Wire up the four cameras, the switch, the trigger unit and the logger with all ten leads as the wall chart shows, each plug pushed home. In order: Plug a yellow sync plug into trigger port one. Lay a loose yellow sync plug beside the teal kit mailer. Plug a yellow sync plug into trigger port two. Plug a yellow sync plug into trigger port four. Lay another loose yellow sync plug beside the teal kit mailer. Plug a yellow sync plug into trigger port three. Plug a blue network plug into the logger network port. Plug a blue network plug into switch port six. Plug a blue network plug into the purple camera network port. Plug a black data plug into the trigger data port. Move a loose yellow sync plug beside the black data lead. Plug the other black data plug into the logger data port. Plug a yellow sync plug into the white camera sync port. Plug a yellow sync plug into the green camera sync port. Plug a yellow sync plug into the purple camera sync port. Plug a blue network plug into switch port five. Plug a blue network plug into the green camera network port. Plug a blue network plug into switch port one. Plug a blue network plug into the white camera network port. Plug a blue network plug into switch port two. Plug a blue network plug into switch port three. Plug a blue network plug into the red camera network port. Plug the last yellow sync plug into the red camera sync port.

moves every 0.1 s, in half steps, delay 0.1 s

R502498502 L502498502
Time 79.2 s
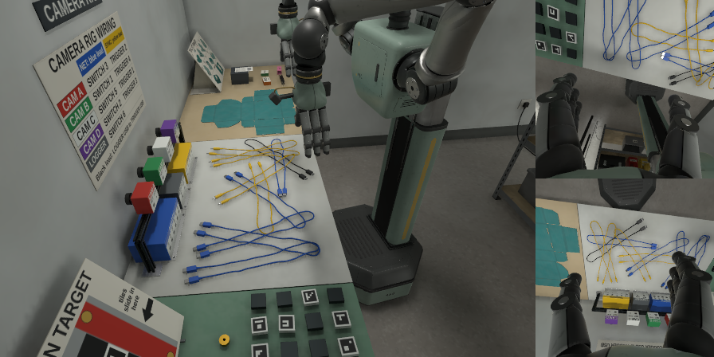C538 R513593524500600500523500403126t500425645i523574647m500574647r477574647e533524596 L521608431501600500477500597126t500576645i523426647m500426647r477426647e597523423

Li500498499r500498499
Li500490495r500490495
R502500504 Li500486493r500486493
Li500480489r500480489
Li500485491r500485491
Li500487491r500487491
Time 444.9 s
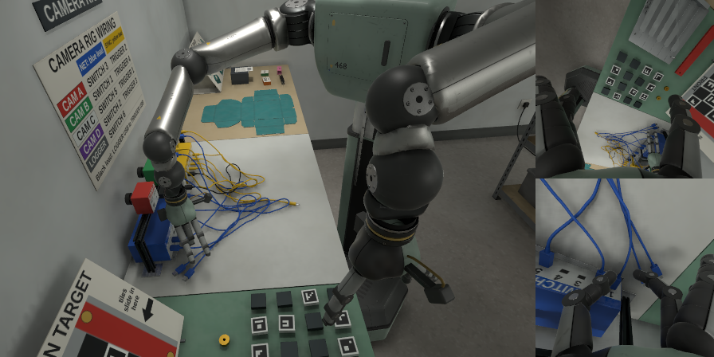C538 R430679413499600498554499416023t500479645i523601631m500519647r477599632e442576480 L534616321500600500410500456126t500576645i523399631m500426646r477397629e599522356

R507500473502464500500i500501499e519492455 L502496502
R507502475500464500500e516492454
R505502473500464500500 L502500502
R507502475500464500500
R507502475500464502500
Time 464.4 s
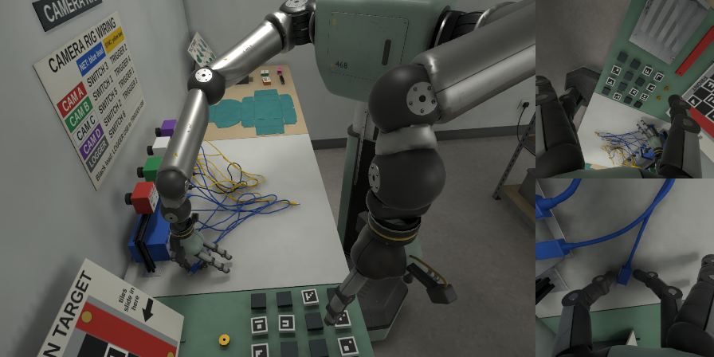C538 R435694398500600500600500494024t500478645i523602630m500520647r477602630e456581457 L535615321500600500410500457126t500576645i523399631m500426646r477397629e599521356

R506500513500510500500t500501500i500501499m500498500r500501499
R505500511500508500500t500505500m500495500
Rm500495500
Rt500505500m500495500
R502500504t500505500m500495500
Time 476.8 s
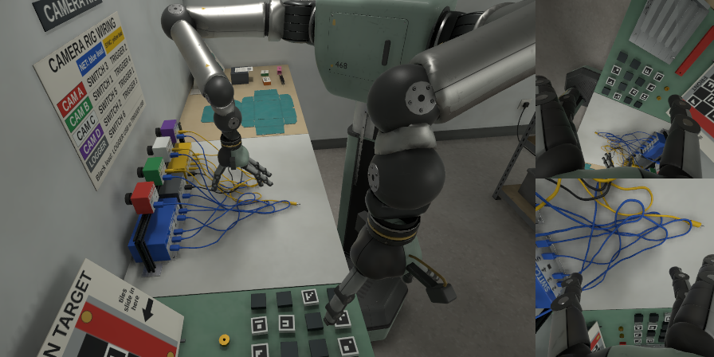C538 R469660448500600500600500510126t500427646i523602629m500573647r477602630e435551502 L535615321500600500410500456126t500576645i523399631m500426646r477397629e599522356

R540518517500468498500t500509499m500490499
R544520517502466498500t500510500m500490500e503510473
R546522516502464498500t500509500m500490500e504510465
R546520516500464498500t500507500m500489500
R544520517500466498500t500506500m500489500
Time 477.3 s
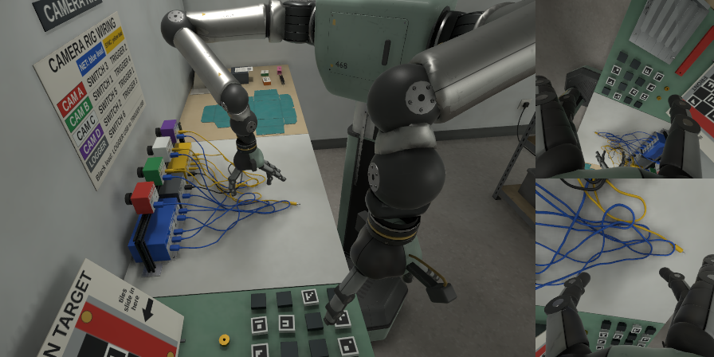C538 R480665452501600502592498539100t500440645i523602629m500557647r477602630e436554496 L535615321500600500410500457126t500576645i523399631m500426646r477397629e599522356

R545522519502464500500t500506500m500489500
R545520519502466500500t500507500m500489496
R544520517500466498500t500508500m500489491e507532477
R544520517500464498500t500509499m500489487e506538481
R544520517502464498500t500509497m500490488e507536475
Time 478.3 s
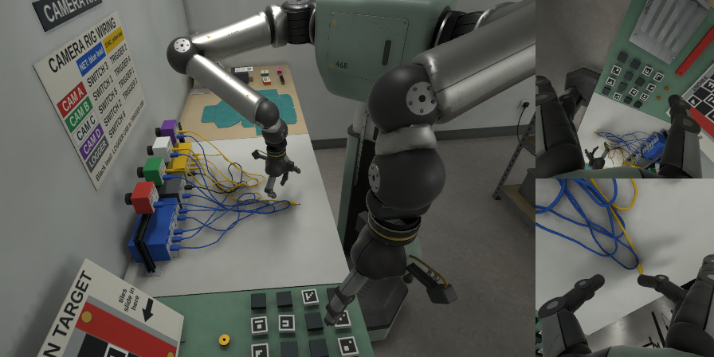C538 R502677460502600505548495588042t500464634i523602629m500523631r477602630e440568481 L535615321500600500410500456126t500576645i523399631m500426646r477397629e599522356

R551532520502468500500t500508497m500495500
R544528517502472500500t500507500m500496500
R532522512500480498500t500506501
R519514508500488498500t500506501
R509506505500492500500t500505500m500499500
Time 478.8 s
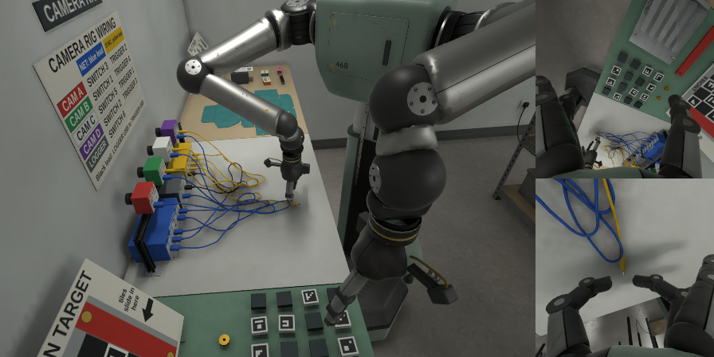C538 R513684464501600507525493597025t500475629i523602629m500518631r477602630e447578470 L535615321500600500410500456126t500576645i523399631m500426646r477397629e599522356

Rt500505500
Rt500504500
Rt500502498i500499501m500495498r500499501
Rt500500499i500500499m500499500r500501500
Rt500501499i500500499m500499499
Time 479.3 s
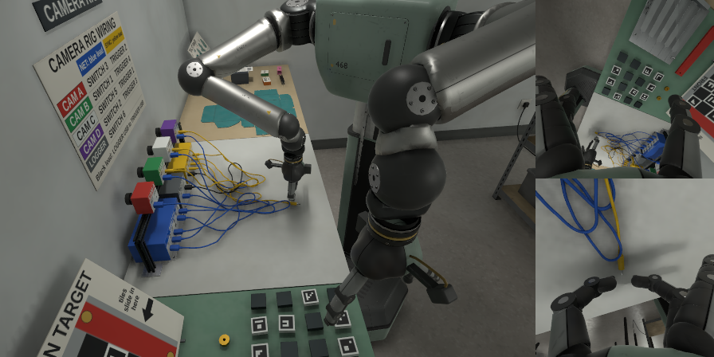C538 R513685464501600507522493597017t500480629i523602630m500515630r477602630e448579469 L535615321500600500410500456126t500576645i523399631m500426646r477397629e599522356

Rt500501501i500501499m500502501
hold
Rt500501500r500501499
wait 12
R502516500500498500500
R504534498500494500500e503530510
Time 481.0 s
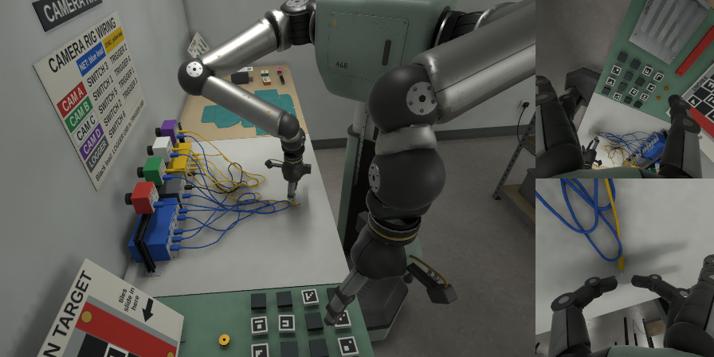C538 R513685464501600507522493597018t500481629i523603629m500516631r477601630e448579469 L535615321500600500410500456126t500576645i523399631m500426646r477397629e599522356

R504536498500494500500e501540522
R502532500500494500500
R500526500
R502522502
R500520502
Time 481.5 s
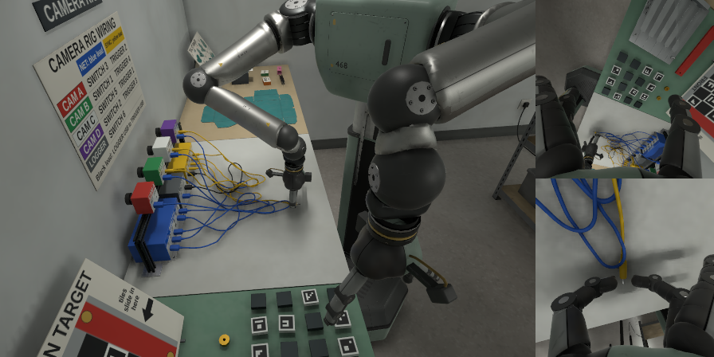C538 R514694463501600508518492598018t500481629i523603629m500516631r477601630e449587472 L535615321500600500410500457126t500576645i523399631m500426646r477397629e599522356

R500516502
R500510502
hold
hold
hold
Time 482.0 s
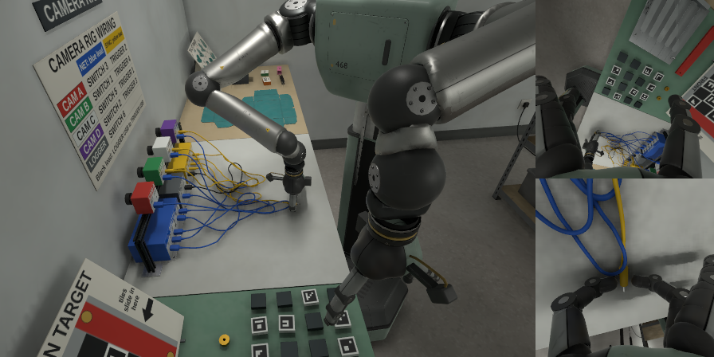C538 R514697463501600507518493598018t500481629i523603629m500516631r477601630e450589472 L535615321500600500410500456126t500576645i523399631m500426646r477397629e599522356

hold
R502500500
R502502500t500502500m500498500
R500502502t500505500m500495500
Rt500505500m500495500
Rt500504500m500495500
Rt500504500m500495500
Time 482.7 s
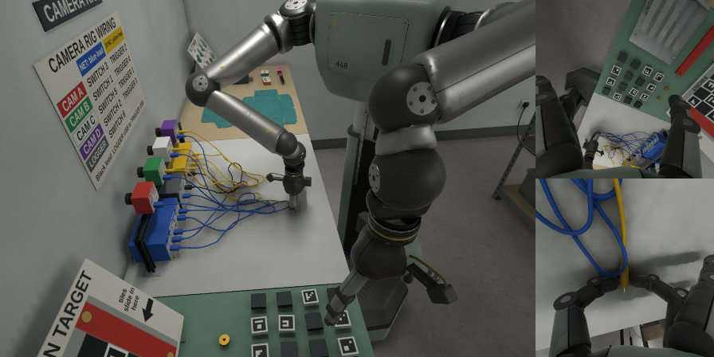C538 R514698463501600507518493598011t500484629i523603629m500513631r477601630e450590472 L535615321500600500410500456126t500576645i523399631m500426646r477397629e599522356

Rt500499500m500499500
Rt500500499i500498501m500497498r500501499
Rt500502498i500495505m500494496r500498502
Rt500504497i500494505m500492495r500494505
R503498508498494498500i500494505m500494496r500492506
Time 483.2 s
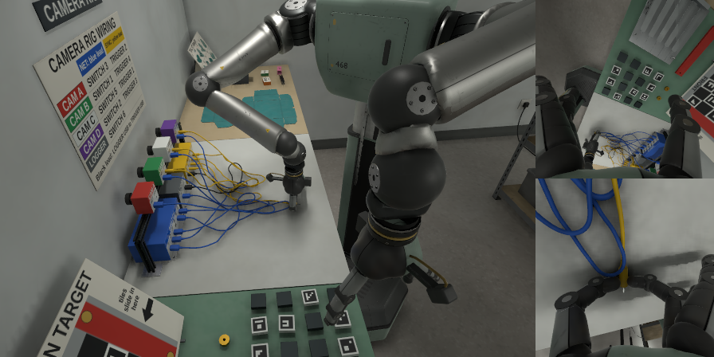C538 R514698463501600507518493598007t500485629i523601630m500510630r477600631e450590472 L535615321500600500410500456126t500576645i523399631m500426646r477397629e599522356

R506496515498488498500t500505498i500491507m500493497r500492506
R506496519500484500500i500495504r500493505
R504498520500484502500r500493504e501510506
R502498518500484500500t500505498i500499500m500492496r500494504e498512516
R502498520500484500500e496512519
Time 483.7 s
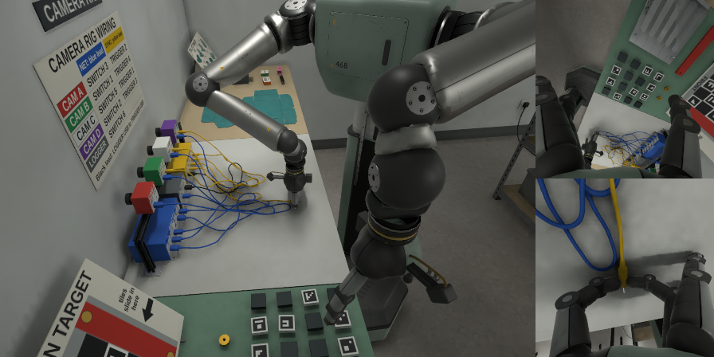C538 R515697466500600507507493599005t500486628i523590640m500509630r477589640e450590474 L535615321500600500410500457126t500576645i523399631m500426646r477397629e599522356

R500498518500484500500i500499501r500495503e498506512
R500498516500484500500i500495503r500498501e497502508
R500498516500484500500e498504512
R498500518500484500500i500498501r500499500e496506519
R498500518498484500500i500498501r500498501e497508521
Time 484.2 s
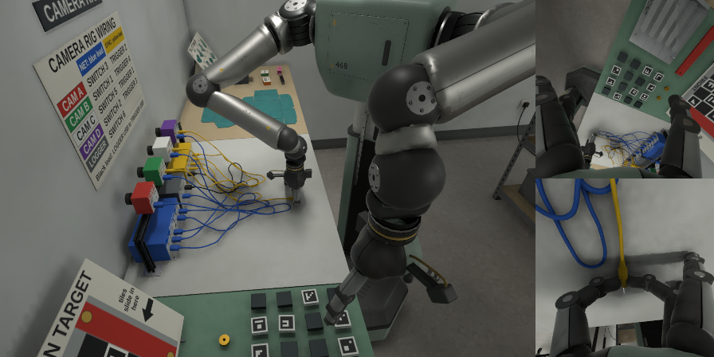C538 R515697471500600507492493599005t500486629i523585642m500509630r477584642e449593477 L535615321500600500410500456126t500576645i523399631m500426646r477397629e599522356

R498500516498484500500e497508521
R498500518500484500500r500497502e496504517
R498500518500484500500e496502515 L500498502
R498500518498484500500e496504519
R498500518498484500500i500498501r500499500e495506523
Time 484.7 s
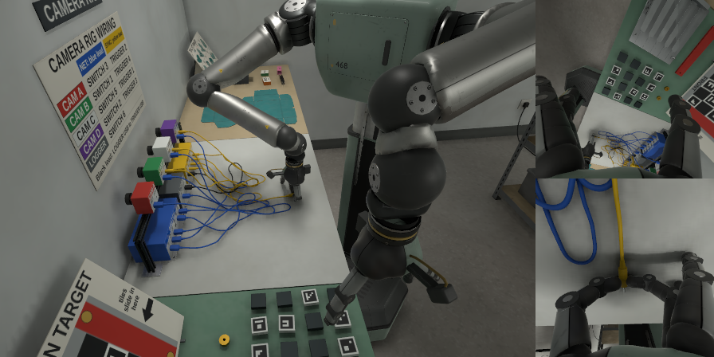C538 R514697474499600507479492597005t500486629i523584643m500509630r477583643e448594482 L535615321500600500410500456126t500576645i523399631m500426646r477397629e599522356

R498502516498486500500e497508525
R498502514498488500500e497508525
R498502512498490500500i500498501r500498501e499506522
R499504510498492500500
R501504508498492500500
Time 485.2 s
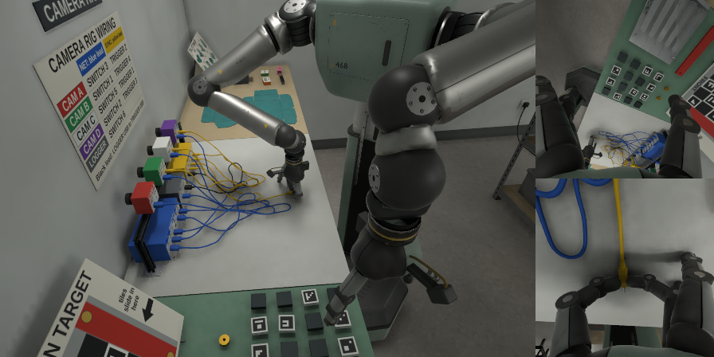C538 R513697478498600507466492594005t500486629i523583643m500509630r477582643e447596486 L535615321500600500410500456126t500576645i523399631m500426646r477397629e599522356

R501504508498492500500
R501504506
Rt500504498m500494497
R500504504t500501499i500499500m500498499r500499500
Rt500499500i500501500m500501500r500501500
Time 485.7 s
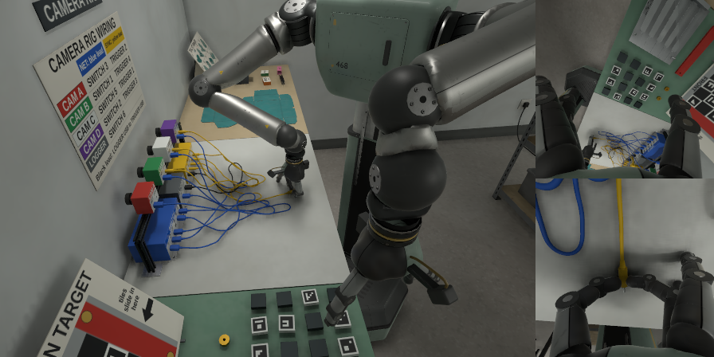C538 R513697480497600508462491592005t500486629i523582643m500509631r477581644e448597486 L535615321500600500410500456126t500576645i523399631m500426646r477397629e599522356

Ri500501500r500501500
Rt500499500i500499500m500501500r500499500
Rt500498500i500499500m500501500r500499500
Rt500496500m500504500r500498501
Rt500495500i500498501
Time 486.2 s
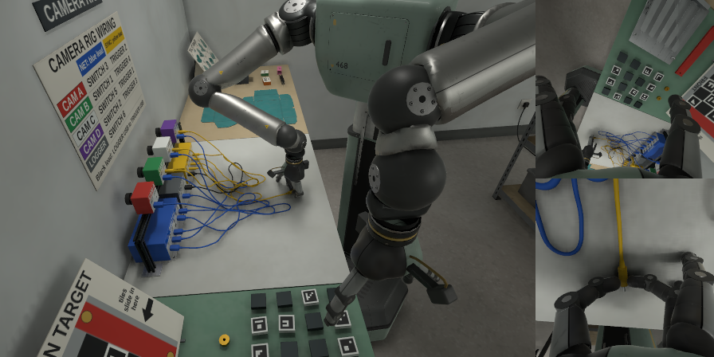C538 R513697480497600508461491592008t500485629i523584643m500511631r477583643e448597486 L535615321500600500410500457126t500576645i523399631m500426646r477397629e599522356

R500502502t500497500
Rt500499500r500497502
Rt500501500
R498502500498498496500i500497502
R494504499501498492500
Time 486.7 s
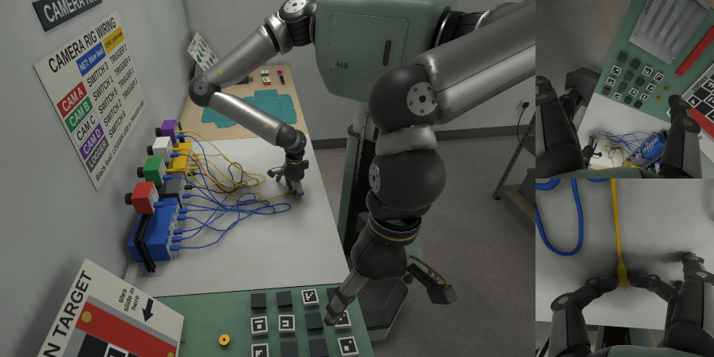C538 R513697480497600508461491592015t500482628i523583643m500514631r477582643e448597486 L535615321500600500410500456126t500576645i523399631m500426646r477397629e599522356

R492504499501498490500
R492502497501498492500r500498501
R490502497501498492500i500496502
R490504497501498490500
R492502497501498490500i500495503
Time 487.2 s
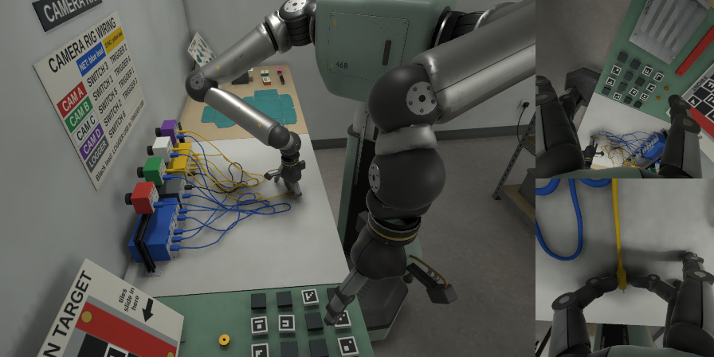C538 R512697480503599512459490591014t500482628i523584642m500514631r477581644e445593490 L535615321500600500410500457126t500576645i523399631m500426646r477397629e599522356

R492502497501498490500i500494503
R492504497501498490500i500493504
R492504497501498490500r500500499
R489504495501498490500i500492504r500501499
R490504497501498490500i500492504
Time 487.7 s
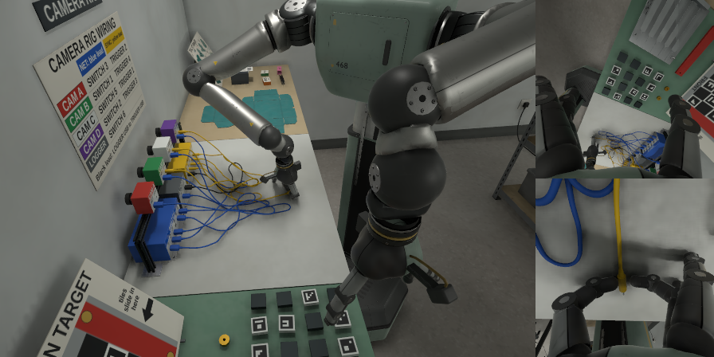C538 R510697479510598516458489590014t500482629i523586642m500514631r477580645e443591494 L535615321500600500410500456126t500576645i523399631m500426646r477397629e599522356

R492504497501498490500i500490505
R489504495499498490500t500502500i500514490r500522485
R487506496497498492500i500512491r500516490
R490506497497498494500i500512492r500513491
R494502499t500500501i500510492r500507494
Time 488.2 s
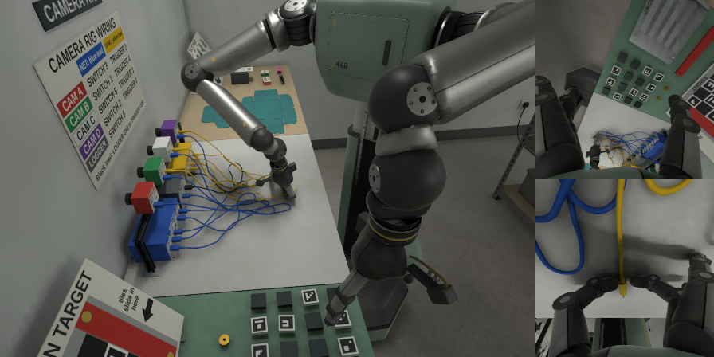C538 R508698479516597519456490589013t500484628i523594636m500514631r477595635e442589496 L535615321500600500410500456126t500576645i523399631m500426646r477397629e599522356

R498502500500500498500i500506495
Rr500504497
Rt500499502
hold
hold
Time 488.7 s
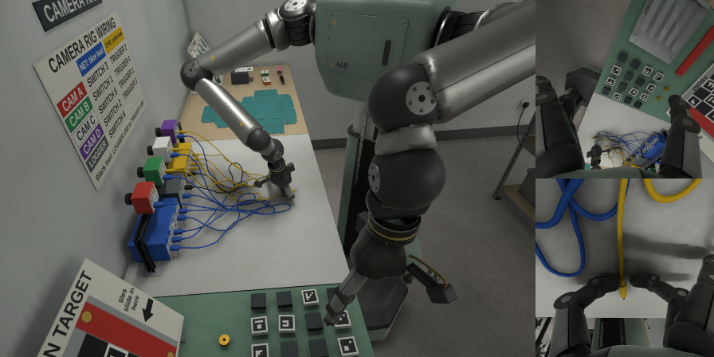C538 R507698478518596519456491589012t500485628i523602629m500514631r477603629e441588498 L535615321500600500410500456126t500576645i523399631m500426646r477397629e599522356

R502500498
R501500496t500500502m500498500
R501500496t500504501m500495500
Rm500495500
Rt500504501m500495500
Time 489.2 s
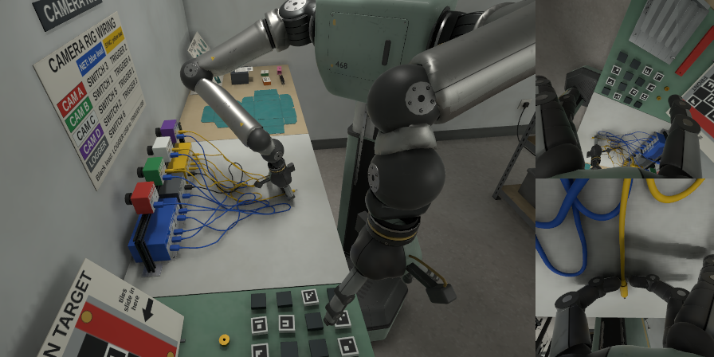C538 R507698478518596519456491589010t500486628i523603629m500514631r477603629e441588497 L535615321500600500410500456126t500576645i523399631m500426646r477397629e599522356

Rt500503500m500495500
Rt500501500m500498500
Rt500501499i500499501m500496498r500499501
Rt500503498i500495504m500493496r500497503
R502498502t500505497i500494505m500491494r500493506
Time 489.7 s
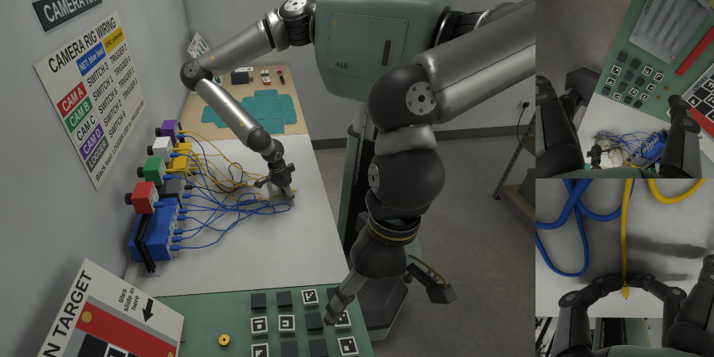C538 R507698477518597519456491589002t500489629i523603629m500509631r477603629e441588497 L535615321500600500410500457126t500576645i523399631m500426646r477397629e599522356

R502484502t500503498i500494505m500494496r500492506
R500470500t500502499i500494505m500496498r500493505
R500468500i500494505r500495503
R502472502i500493505r500495504
R502482502i500497502r500495503
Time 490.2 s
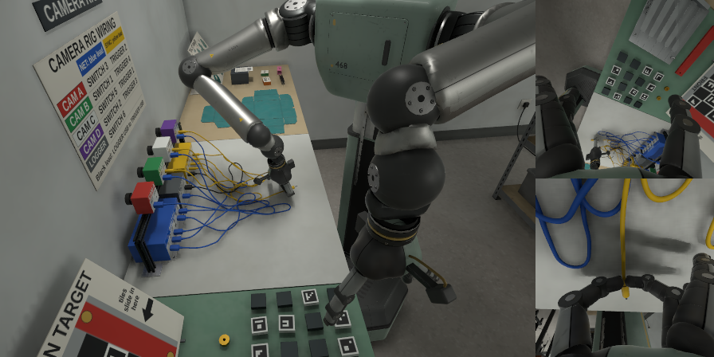C538 R507693477518597519456491589001t500489629i523594636m500508631r477593637e440586497 L535615321500600500410500456126t500576645i523399631m500426646r477397629e599522356

hold
Ri500499500r500500499
Rr500500499
hold
Ri500499501r500500501
hold
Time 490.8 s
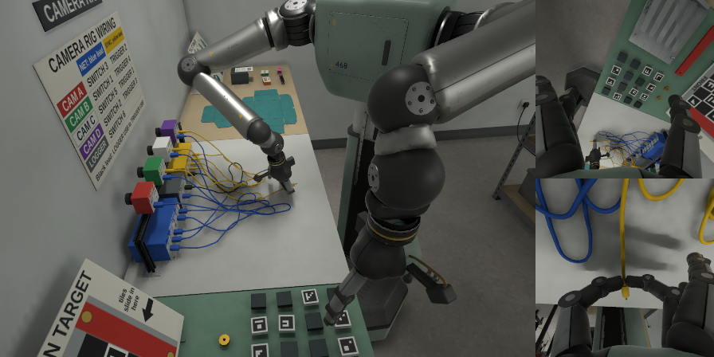C538 R507691478518596519456491589001t500489629i523589639m500508631r477588639e440584497 L535615321500600500410500456126t500576645i523399631m500426646r477397629e599522356

hold
hold
R500496500r500501499
R500480500
R502464498e493476493
R501464496499508504500r500499500
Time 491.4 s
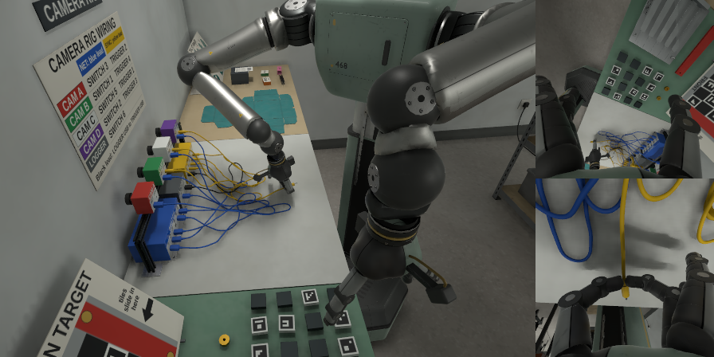C538 R507689477518596519456491589001t500489629i523588640m500508631r477589639e440584498 L535615321500600500410500456126t500576645i523399631m500426646r477397629e599522356

R501474494497518506500
R501478492495528509500
R501478492495534511500
R501478490495534511500
R502478488494534513500
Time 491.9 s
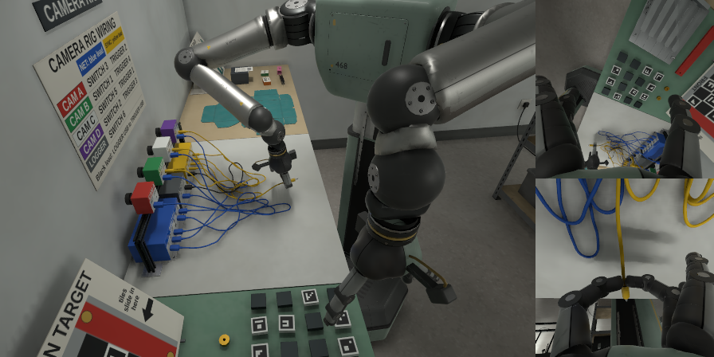C538 R507682475515598513475491596001t500489629i523588640m500508631r477588639e438580498 L535615321500600500410500456126t500576645i523399631m500426646r477397629e599522356

R502478486494536513500r500499501
R502476486493536511500
R499476488496536513500t500503498i500499500m500495497r500498501
R497476488496536513500i500498501m500494497r500496502
R494476487493536511500t500504498i500496502m500493496r500494503e502484469
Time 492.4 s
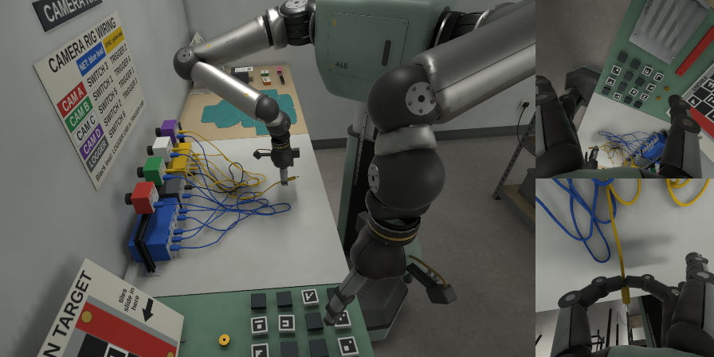C538 R507676471507600504508496600000t500489629i523588640m500507631r477587640e439579495 L535615321500600500410500456126t500576645i523399631m500426646r477397629e599522356

R492478487495536511500i500494503r500494503
R493480489499536506500t500505497i500494503m500492495r500495503
R491482489500538502500i500494503r500496502
R487482490500538500500t500503498m500495497e495476505
R487482492500538500500t500502499i500501500m500497498r500501499e494462497
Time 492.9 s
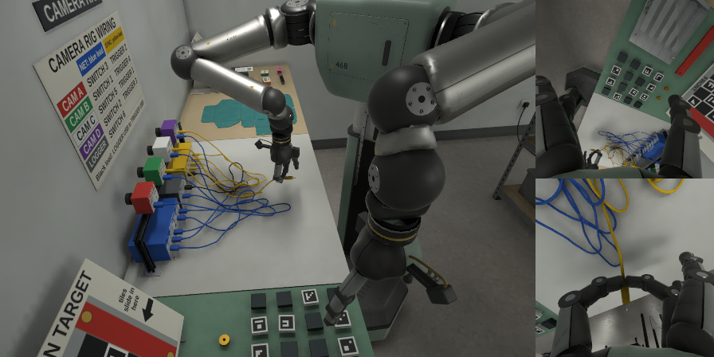C538 R504670467500600500542500591000t500489629i523581644m500507631r477580644e439575489 L535615321500600500410500457126t500576645i523399631m500426646r477397629e599522356

R485482490500538500500i500505498r500505498e492462501
R483482490500536500500i500506497m500496498r500507497e493472511
R481480490500536500500e494480519
R481480490500538500500i500503498r500503498e494480519
R481482490500538500500i500503498r500502498e494480517
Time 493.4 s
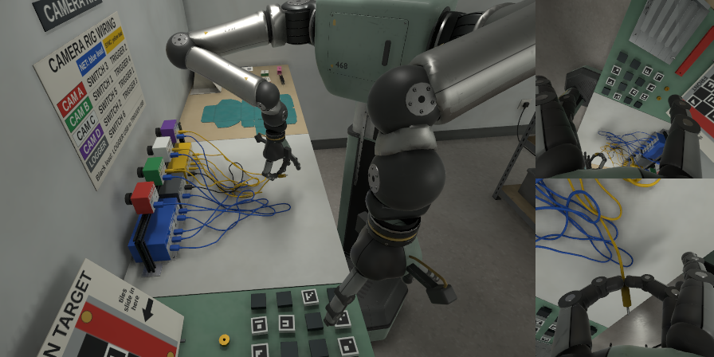C538 R499666464500600500571500571000t500489629i523585642m500507631r477585642e437567491 L535615321500600500410500456126t500576645i523399631m500426646r477397629e599522356

R480482488500538500500r500502499e496480515
R480482488500538500500
R481482490500538500500
R479482491500538500500
R478482489500538500500
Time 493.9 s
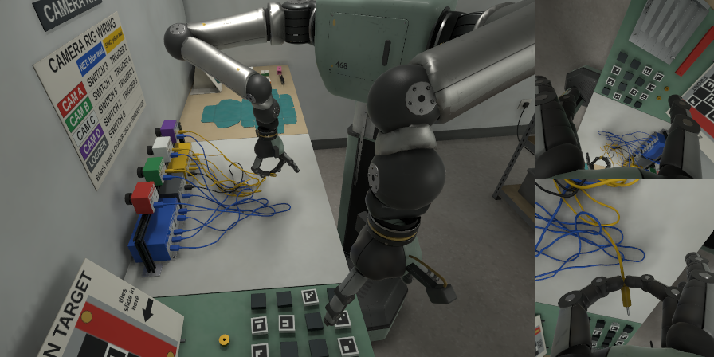C538 R494661461500600500591500541000t500489629i523588640m500507631r477588640e436562496 L535615321500600500410500456126t500576645i523399631m500426646r477397629e599522356

R478484489500538500500
R478486489500536500500
R476486487500536500500
R472484487500538500500
R470484486500538502500
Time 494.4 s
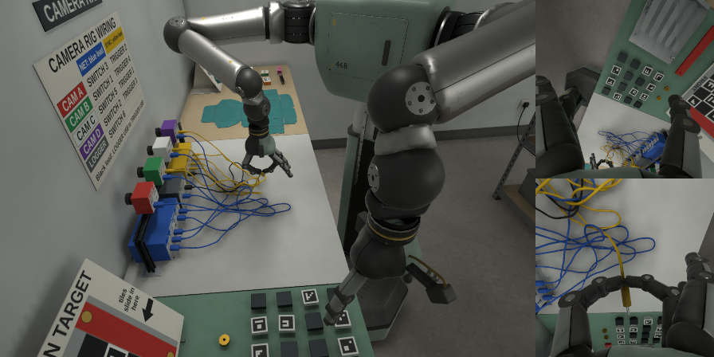C538 R487657457500600500600500506000t500489629i523588640m500507631r477588640e435559501 L535615321500600500410500456126t500576645i523399631m500426646r477397629e599522356

R468486486500538500500e499482510
R466488484500538500500e500486512
R466488484500538500500e500494514
R466490484500538500500e499488510
R466490484500538500500e500472502
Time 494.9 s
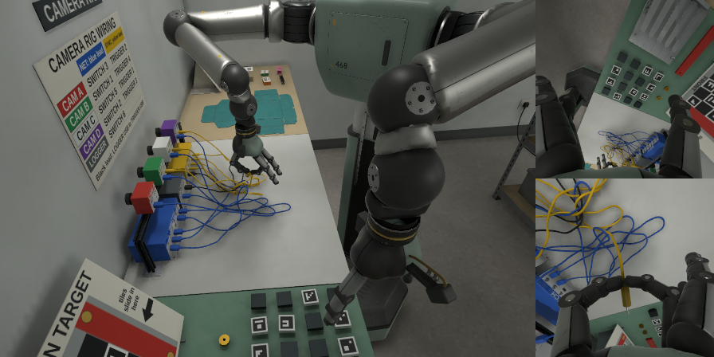C538 R478654453500600500595500470000t500489629i523588640m500507631r477588640e435556505 L535615321500600500410500456126t500576645i523399631m500426646r477397629e599522356

R466488484500538500500e500474502
R466490484500536502500
R466492484500536500500
R464492484498538500500
R462492485498538500500
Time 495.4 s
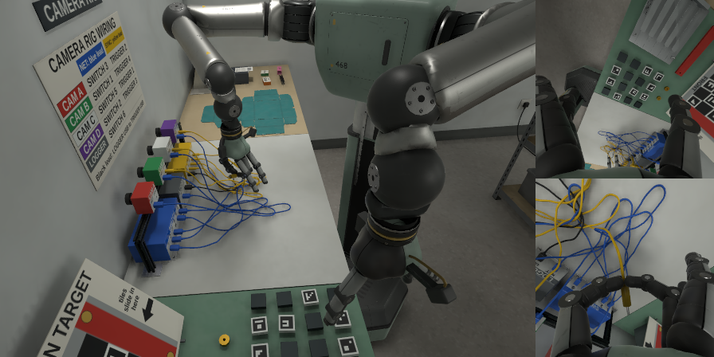C538 R468652448500600500579500439000t500489629i523588640m500507631r477588640e435552507 L535615321500600500410500457126t500576645i523399631m500426646r477397629e599522356

R460494485498538500500
R456494485494536501500
R450496484486534504500
R447498482482532504500
R445500483482532502500
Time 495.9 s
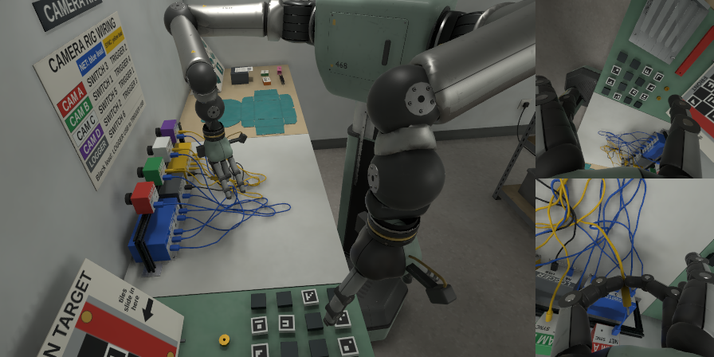C538 R456650443499600495553496415000t500489629i523588640m500507631r477588640e435552512 L535615321500600500410500456126t500576645i523399631m500426646r477397629e599522356

R443502483480534502500
R443504483480534504500
R443502481482532504500
R447504480482532504500
R454510484484530504500
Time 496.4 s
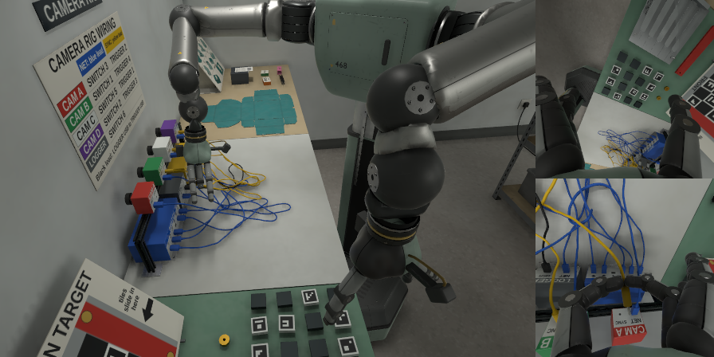C538 R440652438492598479525482405000t500489629i523588640m500507631r477588640e436555521 L535615321500600500410500456126t500576645i523399631m500426646r477397629e599522356

R462518489486526504500
R465522494490516503500
R466522498494508503500
R468512498
R472504499
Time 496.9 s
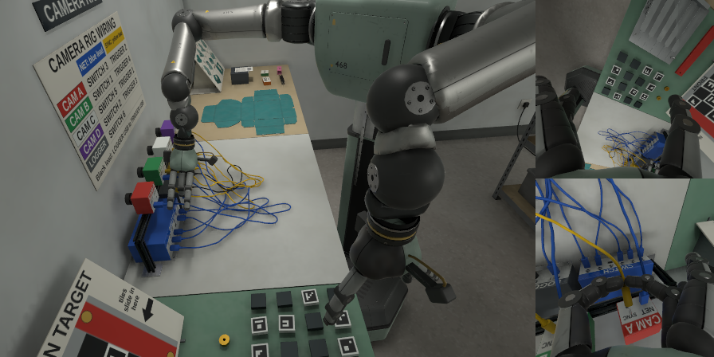C538 R428657435485595472507472404000t500489629i523588640m500507631r477588640e436559524 L535615321500600500410500457126t500576645i523399631m500426646r477397629e599522356

R486498500
hold
R502496500
hold
hold
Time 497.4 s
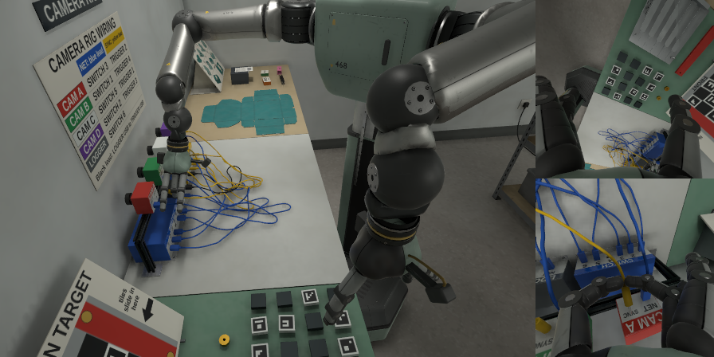C538 R424657434484595471507472404000t500489629i523588640m500507631r477588640e436559524 L535615321500600500410500457126t500576645i523399631m500426646r477397629e599522356

hold
hold
hold
R504496500
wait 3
R502498502501500494500
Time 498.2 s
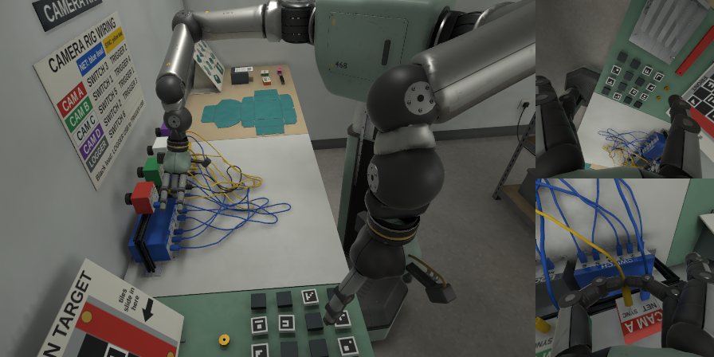C538 R424657434484595471507472404000t500489629i523588640m500507631r477588640e436559523 L535615321500600500410500456126t500576645i523399631m500426646r477397629e599522356

R502498502501500490500
R502498500501500490500
R502498500500500488500
R502498500500498488500
R502498502501498490500
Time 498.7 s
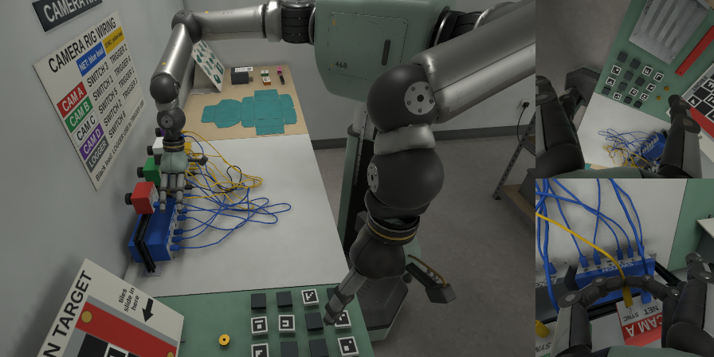C538 R424657434494596472504472404000t500489629i523588640m500507631r477588640e436559523 L535615321500600500410500457126t500576645i523399631m500426646r477397629e599522356

R502498502501500490500
R502498502501500490500
hold
hold
hold
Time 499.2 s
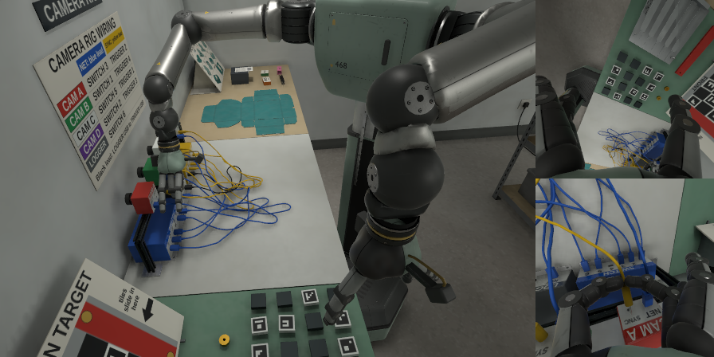C538 R424657434501596473503473404000t500489629i523588640m500507631r477588640e436559522 L535615321500600500410500457126t500576645i523399631m500426646r477397629e599522356

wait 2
R496510500500498498500
R492520499500496498500
R492524499500496498500
R492520501500496498500
R496512502
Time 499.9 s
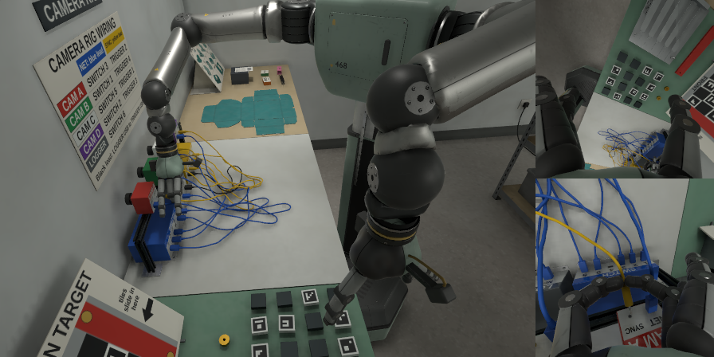C538 R423662434503596473505473404000t500489629i523588640m500507631r477588640e436561520 L535615321500600500410500456126t500576645i523399631m500426646r477397629e599522356

hold
hold
R502498500
hold
hold
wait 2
